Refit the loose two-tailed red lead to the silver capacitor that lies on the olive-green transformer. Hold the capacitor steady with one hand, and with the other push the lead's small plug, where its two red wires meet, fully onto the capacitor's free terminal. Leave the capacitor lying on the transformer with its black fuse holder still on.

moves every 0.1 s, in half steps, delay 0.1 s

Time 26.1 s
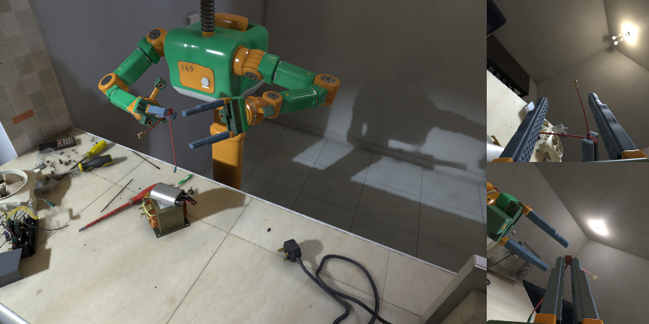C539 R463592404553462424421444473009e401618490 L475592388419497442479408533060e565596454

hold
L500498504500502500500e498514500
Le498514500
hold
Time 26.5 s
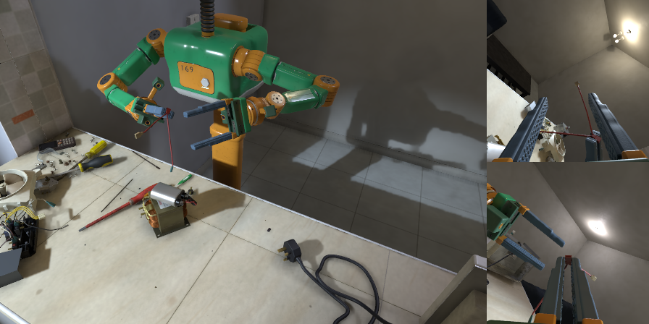C539 R463592403553462424421444473009e400618490 L475593388419497442479408534060e565598454

L498500504e494520498
Le492528498
Le490532498
L498500504e488534498
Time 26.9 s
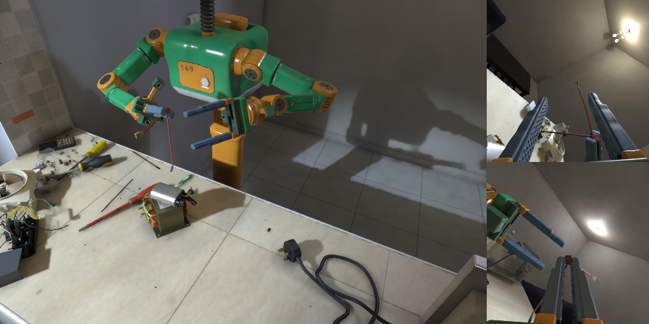C539 R463592404553462424421444473009e400618490 L476592388419497442479408534060e564603454

L498500506e482548499
L496500506e470562497
R488498504 L492502504498504494520e472546491
R464494503 L488508498495508482500e491496480
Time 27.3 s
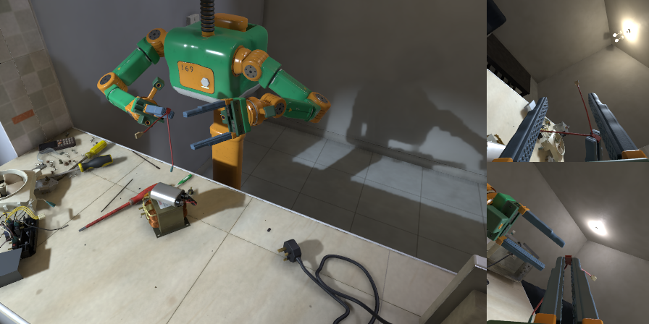C539 R463592403553462424421444473009e400618490 L476592388419497441479408534060e560613454

R444490502 L488514494491510472500
R438488502 L492514494491510468500
R440488502 L494512500491508468500
R442488502 L496514506491506466500
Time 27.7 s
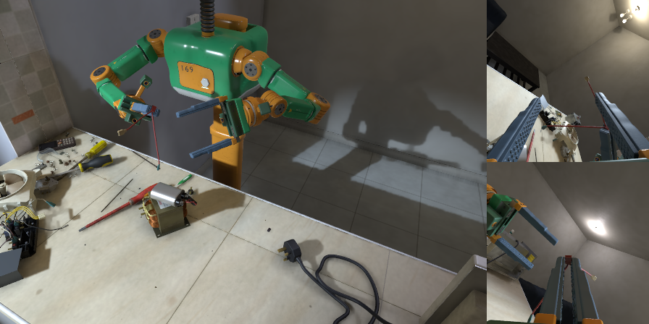C539 R453590403553462424421444473009e394612492 L474595386416508447466415540080e559609450

R450488501 L494516512493502466500
R464492501 L490520514493500466500
R478496501 L486524516493498466500
L482528517493496466500
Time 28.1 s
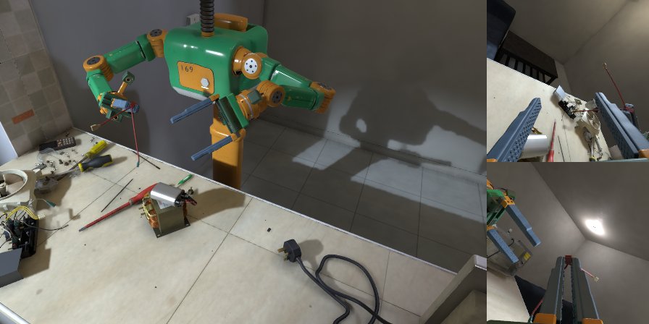C539 R443588403553462424421444473009e390605495 L472598387419526448448428546080e560599447

L478530517491496466500
L478532515491496468500
L478538517493494468500
L480542517493494466500
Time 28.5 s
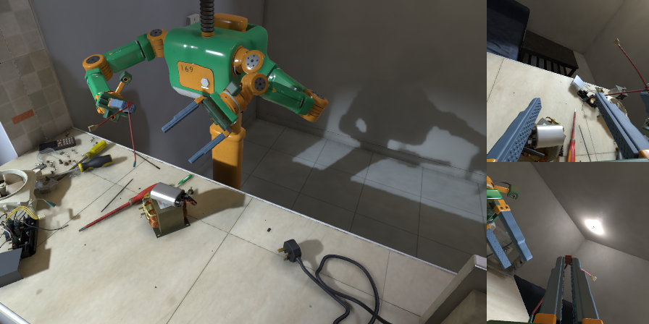C539 R442588403552462424421445474009e390605495 L468605390429541443431446547080e553603440

L480544517491494466500
L480548517491494466500
L480550517493494466500
L479554519493494466500
